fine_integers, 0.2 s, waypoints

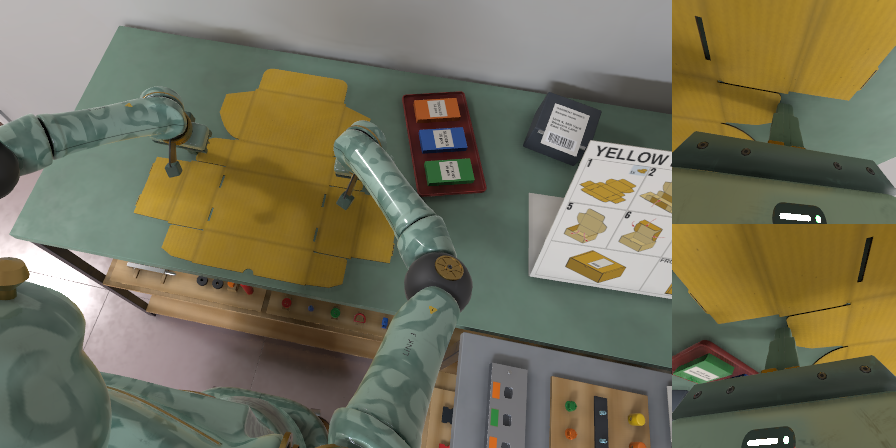R 645 -200 14, 25 -8 -96, 2 100 -8, 0. L 645 195 15, 26 8 -96, -1 100 8, 0. Base. Camera 145 -229 903, 40 8 -92, 20 -98 0
64509,-19979,1444,164,28830,-1140,0,64530,19500,1453,37,28813,1126,0,0,0,0

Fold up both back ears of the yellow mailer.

64506,-19706,1480,114,28863,-714,0,64526,19121,1488,50,28825,898,0,5,17,13
